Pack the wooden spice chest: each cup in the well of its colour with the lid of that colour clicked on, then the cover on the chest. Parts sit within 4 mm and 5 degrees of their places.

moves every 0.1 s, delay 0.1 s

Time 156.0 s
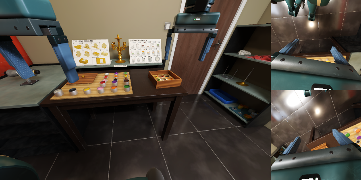C534 R544521335501600499401501517110e577481269 L453520295500600500402500517110e394482251 E510534

hold
R500497500 L500497500
R500491500e500491500 L500491500e500491500
R500483500e500482500 L500483500e500482500
R500476500e500477500 L500476500e500477500
R500473500e498478500 L500473500e501477500
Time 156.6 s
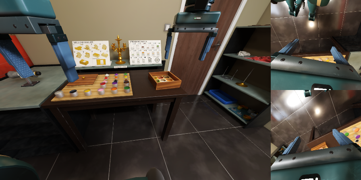C534 R544521335501600499401501517110e576482269 L453519295500600500402500517110e394483251 E510534

R500476500e499479500 L500476500e501478500
R500479500e500479500 L500479500e500479500
R500480500e500479500 L500480500e500479500
R500482500e501479500 L500482500e499480500
R500489500e503483500 L500489500e498484500
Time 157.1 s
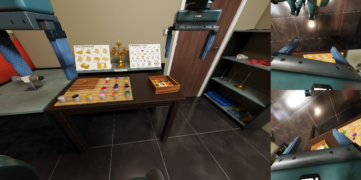C534 R544520335501600499401501517110e576482269 L453518295500600500402500517110e394483250 E510534

hold
hold
hold
hold
hold
B502500503
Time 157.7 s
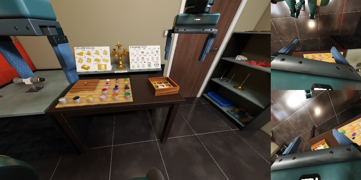C534 R544521335501600499401501517110e577481269 L453520295500600500402500517110e394482251 E510534

B506499510
B513498521
B520497533
B527497544
B533497554
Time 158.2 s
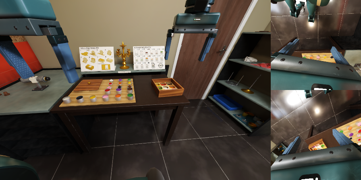C534 R544521335501600499401501517110e577481270 L453520295500600500402500517110e394482251 E510534

B538497562
B542496569
B545496574
B548496578
B549496580
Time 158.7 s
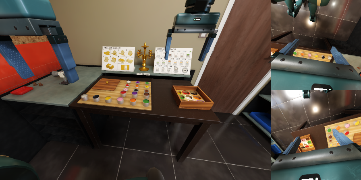C534 R544521335501600499401501517110e577481270 L453520295500600500402500517110e394482251 E510534

B549496581
B548497580
B546497577
B544497572
B540496566
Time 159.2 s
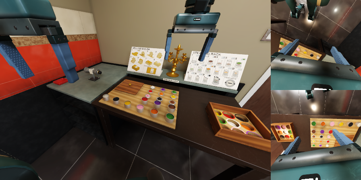C534 R544521335501600499401501517110e577481269 L453520295500600500402500517110e394482250 E510534

B535496558
B530497549
B524498539
B517498528
B510498517
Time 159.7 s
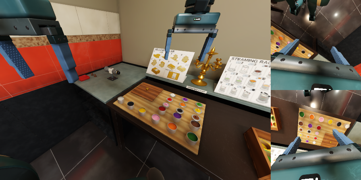C534 R544521335501600499401501517110e577481269 L453520295501600500402500517110e394482250 E510534

hold
hold
hold
hold
hold
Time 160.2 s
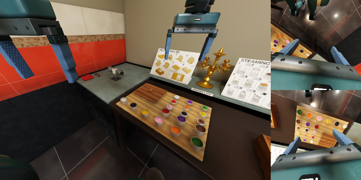C534 R544521335501600499401501517110e577481269 L453520295500600500402500517110e394482251 E510534

E496501
E477505
E446511
E412518
E389523
E381525
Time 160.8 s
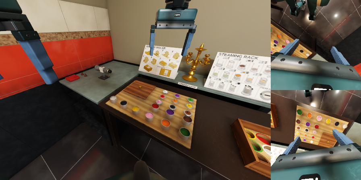C536 R524521341501600499400501499110e568481282 L442519286500600500400500500110e391481232 E500536

E394522
E423516
hold
hold
hold
